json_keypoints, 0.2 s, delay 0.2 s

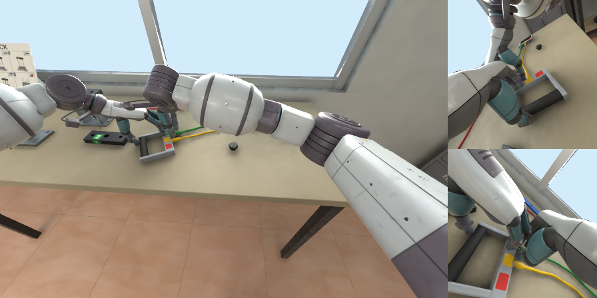R 777 186 35, 1 0 -100, 97 24 1, 21, tips 22 38 153, 30 79 154, 6 79 155. L 742 267 34, 9 -18 -98, -35 91 -20, 80, tips 21 -7 153, 30 -108 154, 6 -107 153. Base. Camera 252 -3 440, 71 -2 -70, -3 -100 0
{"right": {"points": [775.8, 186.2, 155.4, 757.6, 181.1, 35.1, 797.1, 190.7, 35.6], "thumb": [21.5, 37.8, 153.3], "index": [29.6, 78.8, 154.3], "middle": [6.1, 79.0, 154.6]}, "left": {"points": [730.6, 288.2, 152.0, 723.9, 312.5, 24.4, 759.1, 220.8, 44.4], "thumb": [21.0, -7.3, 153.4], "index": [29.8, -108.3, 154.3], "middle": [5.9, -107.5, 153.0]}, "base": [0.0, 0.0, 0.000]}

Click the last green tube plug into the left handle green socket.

{"right": {"points": [783.5, 171.4, 137.1, 765.0, 163.3, 16.9, 804.4, 178.6, 17.2], "thumb": [21.5, 37.3, 153.0], "index": [29.7, 79.9, 154.9], "middle": [6.1, 79.1, 154.2]}, "left": {"points": [735.2, 280.0, 129.3, 726.5, 305.7, 4.8, 757.0, 226.2, 15.8], "thumb": [21.9, -28.3, 152.4], "index": [29.8, -93.9, 154.3], "middle": [5.9, -99.0, 154.0]}, "base": [0.0, -0.1, 0.000]}
